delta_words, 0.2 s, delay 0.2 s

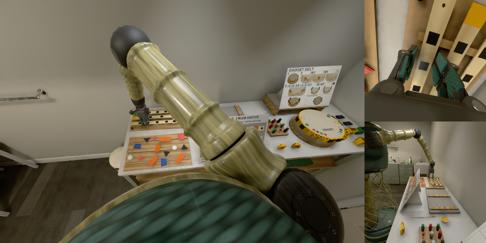R -286 779 658, 0 100 -1, -7 1 100, 43. Base. Head -27 50. Camera 818, 0 76 65, 100 0 0

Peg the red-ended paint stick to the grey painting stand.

R down 6 away 1 tipaway 0 close 21 B500500500
